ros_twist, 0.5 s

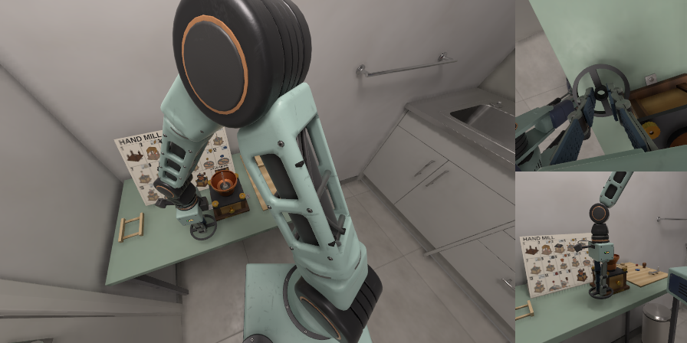R 250 340 73, 1 0 -100, 97 25 1, 23. Base. Camera -3 135 690, 64 0 -77, 0 -100 0

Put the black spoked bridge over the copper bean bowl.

twist: {linear: {x: 0.048, y: -0.025, z: 0.216}, angular: {x: 0.00, y: 0.00, z: 0.00}}
gripper: {position: 0.000}
cmd_vel: {linear: {x: 0.000, y: 0.000}, angular: {z: 0.000}}
